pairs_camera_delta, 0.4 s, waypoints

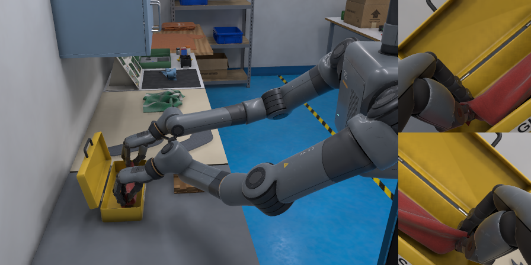R -239 113 1347, -29 89 34, -94 -19 -29, 0, tips 16 40 123, 24 54 126, 6 45 123, -13 48 121. L -223 197 1179, -29 86 43, 96 28 9, 0, tips 16 -38 124, 24 -53 126, 6 -50 125, -13 -48 121. Base. Camera 1495, -1 -90 -43

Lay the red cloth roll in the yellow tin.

R: position x=-12 y=+20 z=+8 rotation rx=+0.1 ry=+0.0 rz=+0.1 thumb thumb_x=+7 thumb_y=+34 thumb_z=-19 index index_x=-2 index_y=-26 index_z=-13 middle middle_x=+0 middle_y=-8 middle_z=-5 ring ring_x=+0 ring_y=+0 ring_z=+0 | L: position x=-13 y=+20 z=+8 rotation rx=+0.2 ry=+0.0 rz=+0.2 thumb thumb_x=+7 thumb_y=-38 thumb_z=-21 index index_x=-2 index_y=+27 index_z=-13 middle middle_x=+0 middle_y=+10 middle_z=-6 ring ring_x=+0 ring_y=+0 ring_z=+0
